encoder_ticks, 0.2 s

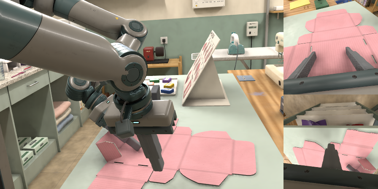R joints 86 46 -112 95 -84 44 -41, 637 -222 72, 12 37 -92, -99 11 -9, 0. L joints 65 16 -119 117 2 -94 116, 542 12 19, 79 -6 -61, -8 -100 0, 100. Torso joints 838. Base. Camera 762 -779 406, -25 92 -29, 97 24 -7
3024,2574,768,3129,1091,2549,1584,0,2786,2226,689,3376,2071,980,3369,100,838,0,0,2048

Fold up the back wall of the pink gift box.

2934,2580,823,3056,1163,2465,1452,0,2783,2230,690,3364,2087,1004,3367,100,838,0,0,2048
